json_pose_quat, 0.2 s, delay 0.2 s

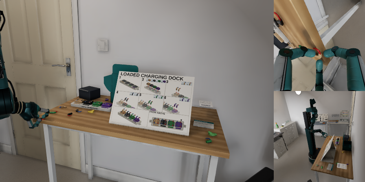R 316 40 0, 69 14 -71, -52 78 -35, 24, tips 0 -20 137, 18 10 136, -17 10 137. Base. Camera -416 -767 446, 91 31 -27, 33 -94 3
{"arm": {"position": [0.316, 0.040, 0.000], "rotation": [0.377, -0.328, 0.864, -0.061], "gripper": 0.024, "thumb": [0.000, -0.020, 0.137], "index": [0.018, 0.010, 0.136], "middle": [-0.017, 0.010, 0.137]}, "base": [0.000, 0.000, 0.000]}

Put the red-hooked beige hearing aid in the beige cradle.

{"arm": {"position": [0.316, 0.040, 0.001], "gripper": 0.012, "thumb": [0.000, -0.013, 0.137], "index": [0.012, 0.007, 0.136], "middle": [-0.011, 0.006, 0.137]}}
